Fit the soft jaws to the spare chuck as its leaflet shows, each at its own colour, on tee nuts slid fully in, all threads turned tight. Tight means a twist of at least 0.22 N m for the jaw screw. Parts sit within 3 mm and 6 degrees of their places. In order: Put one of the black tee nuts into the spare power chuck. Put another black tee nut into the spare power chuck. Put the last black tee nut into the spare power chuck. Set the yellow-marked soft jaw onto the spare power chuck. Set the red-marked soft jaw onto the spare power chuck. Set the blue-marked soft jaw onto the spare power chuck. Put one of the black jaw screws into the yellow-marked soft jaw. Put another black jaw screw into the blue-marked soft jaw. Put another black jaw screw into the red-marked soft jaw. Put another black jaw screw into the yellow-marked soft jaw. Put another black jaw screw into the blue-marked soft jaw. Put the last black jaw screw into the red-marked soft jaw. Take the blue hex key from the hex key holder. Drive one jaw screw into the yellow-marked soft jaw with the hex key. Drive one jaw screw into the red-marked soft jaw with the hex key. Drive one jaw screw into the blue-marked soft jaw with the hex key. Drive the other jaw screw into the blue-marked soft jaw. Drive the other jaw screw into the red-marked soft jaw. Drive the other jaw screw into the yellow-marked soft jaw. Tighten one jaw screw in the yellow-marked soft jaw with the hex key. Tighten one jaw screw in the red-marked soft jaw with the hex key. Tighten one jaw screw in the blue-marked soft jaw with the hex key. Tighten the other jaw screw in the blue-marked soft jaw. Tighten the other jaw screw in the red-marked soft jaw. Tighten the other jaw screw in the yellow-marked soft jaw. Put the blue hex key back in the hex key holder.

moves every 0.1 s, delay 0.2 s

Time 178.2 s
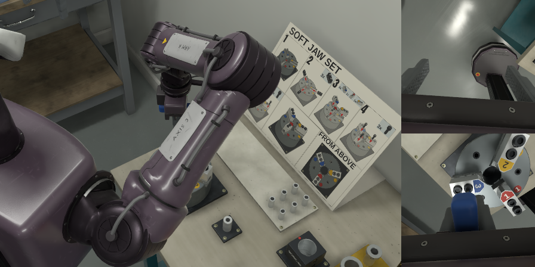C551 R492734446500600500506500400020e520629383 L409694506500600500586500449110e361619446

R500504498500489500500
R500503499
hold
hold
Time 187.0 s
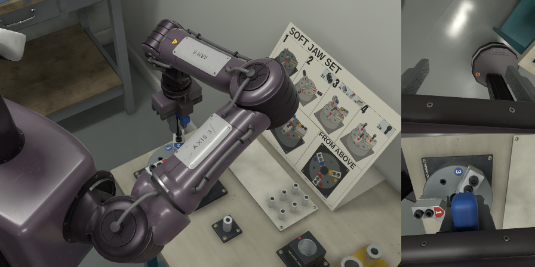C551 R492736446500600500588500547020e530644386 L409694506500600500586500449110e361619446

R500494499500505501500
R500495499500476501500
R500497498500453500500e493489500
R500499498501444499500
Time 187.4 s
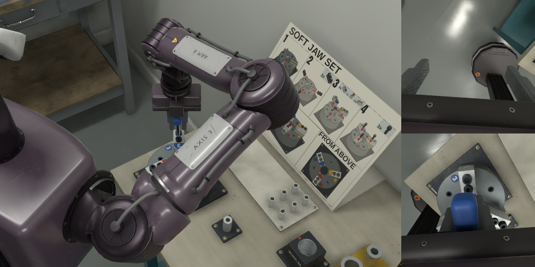C551 R492735446500600500600500502020e530643385 L409694506500600500586500449110e361619446

R500499499501444500500
R501499499500444500500
R501499499500443500500
R500499498500443500500
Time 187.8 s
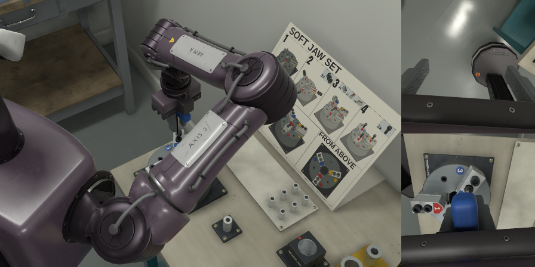C551 R492735446500600500569500572020e528639385 L409694506500600500586500449110e361619446

R500499498501443500500e490487500
R500499498501443500500
R500499498501443500500
R500499498500443500500e487488500
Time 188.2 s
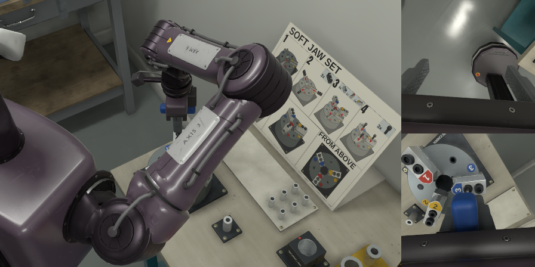C551 R492735446500600500489500599020e524634384 L409694506500600500586500449110e361619446

R501499498500443499500e491493501
R501499499501443500500
R500499499500443500500e500501502
R501499498500443500500e503505503
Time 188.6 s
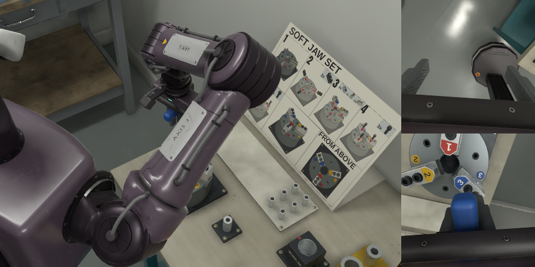C551 R492735446500600500416500554020e520629384 L409694506500600500586500449110e361619446

R501499498500443500500
R500499499500443500500e499501502
R500499499500443500500e500503502
R501499498500443500500e500501501
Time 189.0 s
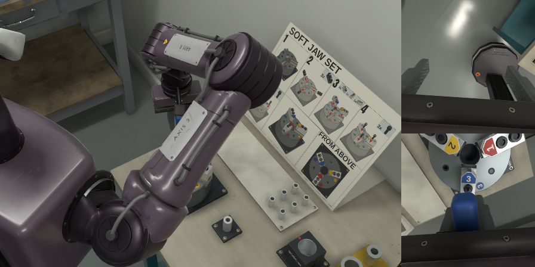C551 R492735446500600500405500470020e520629383 L409694506500600500586500449110e361619446

R501499498500443500500e498499501
R500499499500443500500e501503502
R500499499500443500500
R501499499500443500500
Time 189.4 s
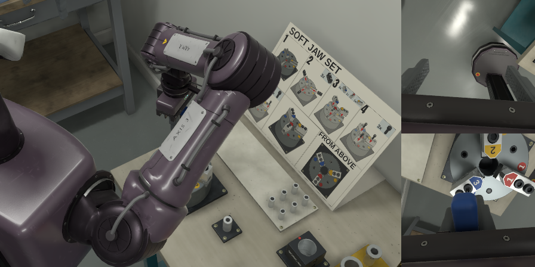C551 R492735446500600500463500407020e520629383 L409694506500600500586500449110e361619446

R500500499500447500500
R500502498500467500500
R500504498
R501504498
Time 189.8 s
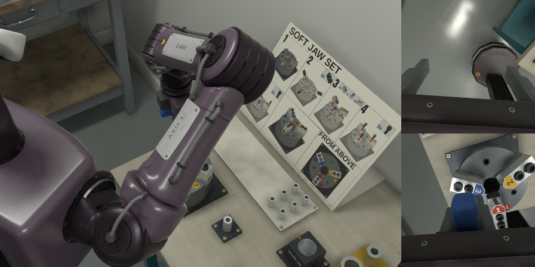C551 R492735446500600500545500411020e517626383 L409694506500600500586500449110e361619446

R500501499501500500500
hold
R500499498
R500499498500504500500
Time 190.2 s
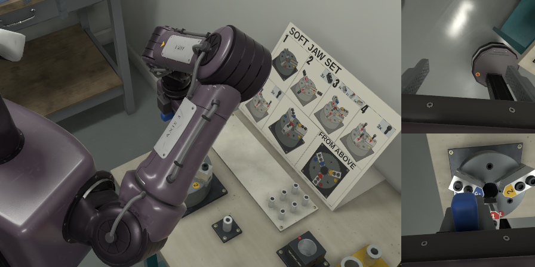C551 R492737446500600500554500416020e516626384 L409694506500600500586500449110e361619446

R500499498500524501500
R500499498500546501500
R501500498500556500500
R501500498500557500500
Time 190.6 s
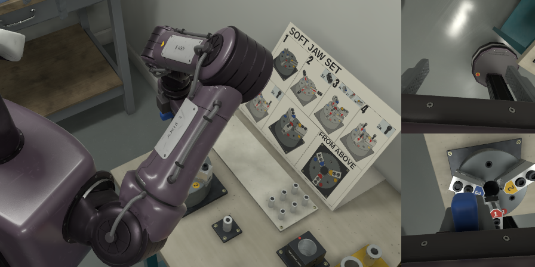C551 R492736446500600500540500408020e518627384 L409694506500600500586500449110e361619446

R500500498500557500500
R500499498500558500500e509513503
R500499498500557500500
R500499498500557501500
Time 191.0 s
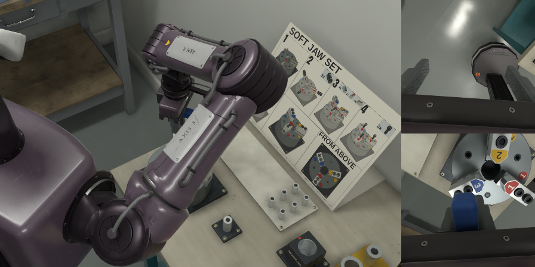C551 R492736446500600500456500410020e524634385 L409694506500600500586500449110e361619446

R500500498500557500500
R500500498500558500500e506512503
R500500498500557500500
R500499498500557500500
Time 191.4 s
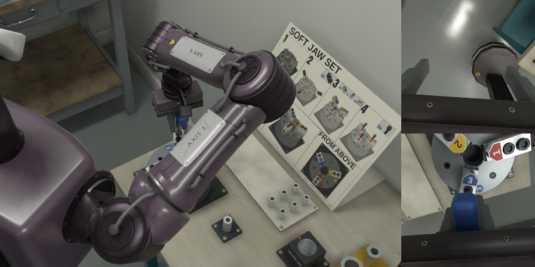C551 R492736446500600500403500477020e528640385 L409694506500600500586500449110e361619446

R500499499500558500500e502507503
R500500499500557500500e499501502
R500500498500557500500e500503502
R500499498500557500500e498500502
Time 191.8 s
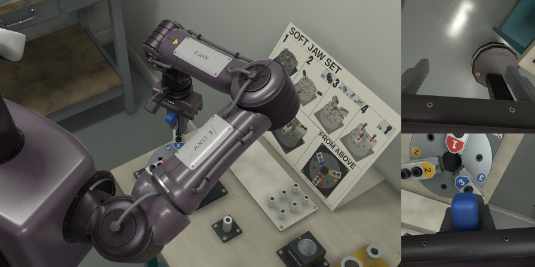C551 R492736446500600500421500561020e530644385 L409694506500600500586500449110e361619446

R500499498500557500500e498500502
R500499498500557500500e498499502
R500499499500557500500
R500499499500558500500e499501502
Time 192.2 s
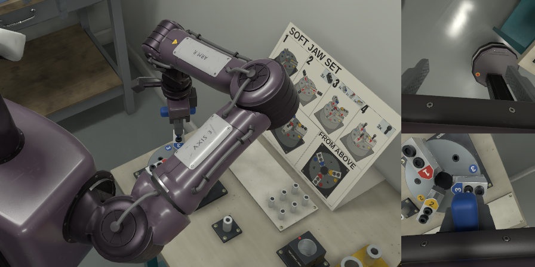C551 R492737446500600500497500600020e530644385 L409694506500600500586500449110e361619446

R501500498500558500500e498499501
R500499498500557500500e498498501
R500499498500557501500e500501501
R500499499500553501500
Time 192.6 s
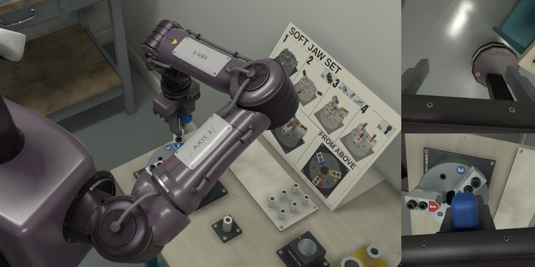C551 R492737446500600500576500565020e530644386 L409694506500600500586500449110e361619446

R500496499500532500500
R500493498500505500500
R500492498500476500500
R500493498500454500500
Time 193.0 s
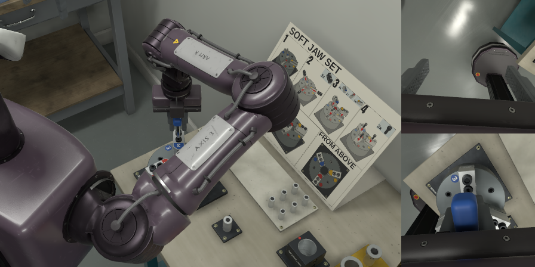C551 R492736446500600500600500500020e531645386 L409694506500600500586500449110e361619446

R500494499500444500500
R500494499501443500500
R501496500501444500500e492487499
R501498500500444500500e490487501
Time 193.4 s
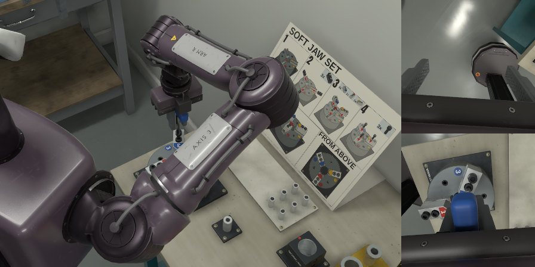C551 R492733446500600500583500556020e529642385 L409694506500600500586500449110e361619446

R500499501500443500500
R499499501501443500500
R500499501501443500500e488487501
R500499502500443500500
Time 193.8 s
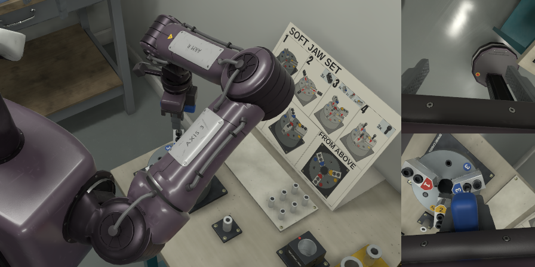C551 R492733447500600500511500599020e526636384 L409694506500600500586500449110e361619446

R500498502500444500500
R501499502501443500500e486489502
R501499502501443500500
R500499502501443500500e493497504
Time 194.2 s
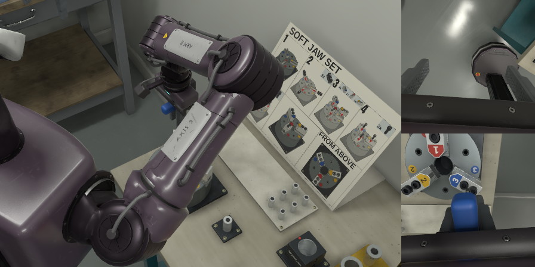C551 R492732448500600500431500572020e521631385 L409694506500600500586500449110e361619446

R500499502500443500500e499504505
R501500502500443500500e500505505
R501499501500443500500e497501504
R500499501501443500500e498501503
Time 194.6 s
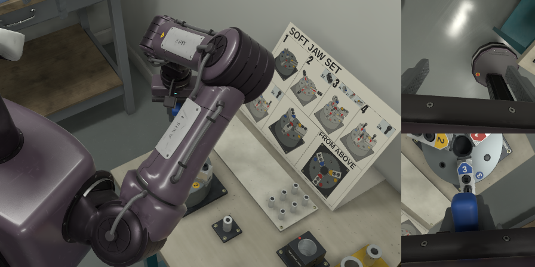C551 R492732450500600500400500492020e518628385 L409694506500600500586500449110e361619446

R500499500501443500500e498501503
R500499499500443500500e500504503
R501500499500443500500e498502503
R501502498500443500500e498502503
